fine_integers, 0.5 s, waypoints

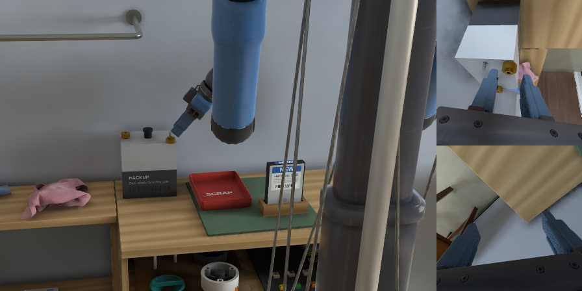R 567 -277 205, 10 -1 -99, 50 87 4, 94. L 561 286 210, 14 60 -79, -97 23 0, 35. Base. Camera -1076 430 813, 92 -14 -37, -14 -99 3
56748,-27660,20487,7843,29346,261,9400,56054,28588,20958,-15889,20163,5470,3535,0,0,0

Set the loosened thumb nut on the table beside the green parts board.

56758,-27668,20476,7844,29348,263,9400,56431,30453,18372,-15897,20172,5462,3535,-17,1,1
